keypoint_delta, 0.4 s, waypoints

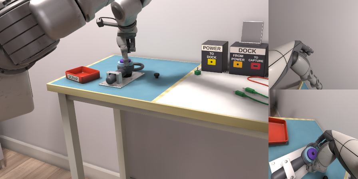R -54 321 1138, 0 100 -1, -2 1 100, 42, tips 12 11 134, 16 90 135, 7 47 73, -11 44 66. L -458 78 1394, 99 -4 10, 9 -17 -98, 104, tips 9 10 133, 25 -112 135, 6 -113 135, -11 -113 131. Base. Camera 1185, -2 36 93, 100 7 0

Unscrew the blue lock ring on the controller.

R500500501465500515534500485t500501500i500499500m499500506r500500505 L499500500501500500501501500 B500500500
